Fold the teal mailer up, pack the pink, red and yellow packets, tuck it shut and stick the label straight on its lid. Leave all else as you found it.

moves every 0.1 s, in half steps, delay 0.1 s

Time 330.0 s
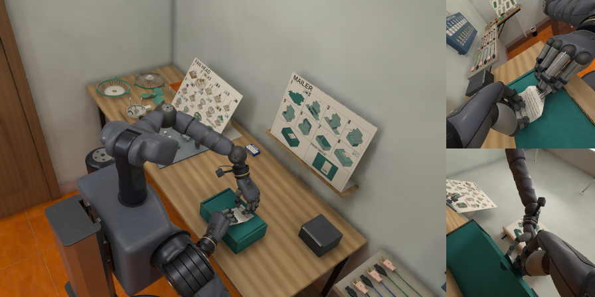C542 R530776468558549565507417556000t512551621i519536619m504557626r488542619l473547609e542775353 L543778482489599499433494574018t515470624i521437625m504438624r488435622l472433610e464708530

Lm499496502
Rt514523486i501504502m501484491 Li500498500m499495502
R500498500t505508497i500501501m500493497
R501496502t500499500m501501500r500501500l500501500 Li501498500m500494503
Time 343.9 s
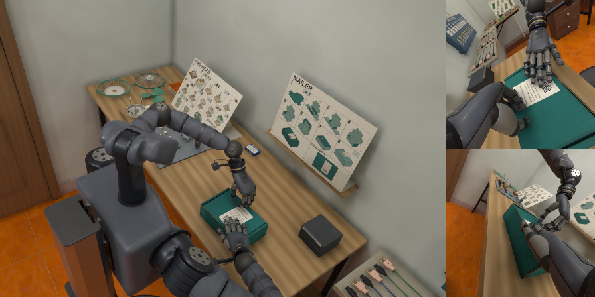C542 R534794447498594533487467594031t556604574i527644596m504654601r482645597l460623585e569734338 L541778487488599499435493575017t515471624i521438625m504440623r487437621l472433610e461710532

Rr501496504 L537506452m500494503r500498501e550496474
Rr501496504 L537508455i500498501m500493504r501497501e548500474
R504514495m502488512 L532508458m500492504e543502475
R518508485484498501500i500499501m502487513r500496505 L517510476i500498501m500491504r500497501
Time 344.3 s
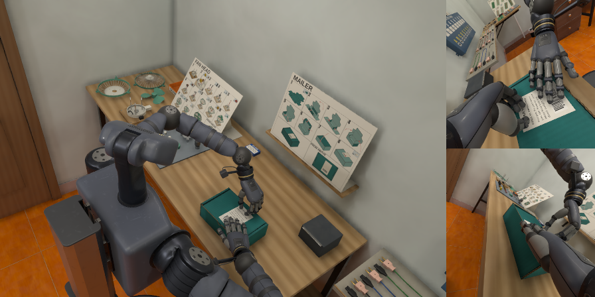C542 R534794447498594533487467594030t556604574i527644597m504654601r483644598l460623585e569734338 L549778478488599499435493575017t515471624i521437625m504440624r488436621l472433610e470709526

R535500473477494502500 L503514493i500497501m500490504r500497501
R545496466475494503500m500487513 L498514501m500489504
R544498465475496503500m498487513r499497503e516424506 Lm500488504
R519504467482498503500m497488512r499498502e506456501 Lm500488504
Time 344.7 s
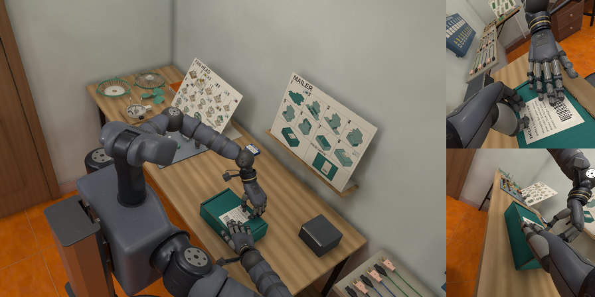C542 R540791441495597522481478596030t556604574i526643597m509653602r483644599l460623585e572720338 L549778477489599499435494575018t515471624i521436625m504439624r488434622l472433610e471708526

R494510470487498502500i500501499 Li501497500m500487504r499498500
R477512470491498501500m496488512 Lm500487504
R471512476493498500500m499488512r500498502 Lm499486504
R466512500m501488512 Lm499485505
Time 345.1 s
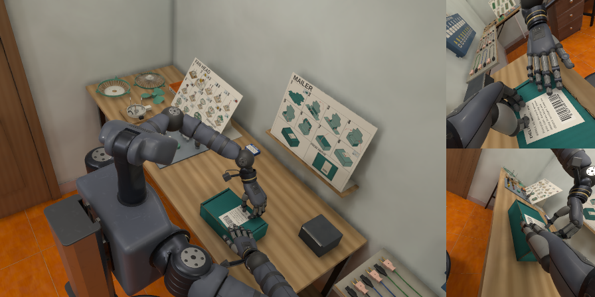C542 R536791436494598520480479596031t556604574i526644596m500654602r482644598l460623585e571719334 L550778477489599499435494575019t515471624i522435625m504438624r487434621l472433610e471708526

R461512528491502501500m503488511 Li500498501
R457512543491504501500m504489511r501499502 Lm499485505
R457514547493506500500m504489511
R459514546492506499500m505489510r501500501 Li499498501r500500501
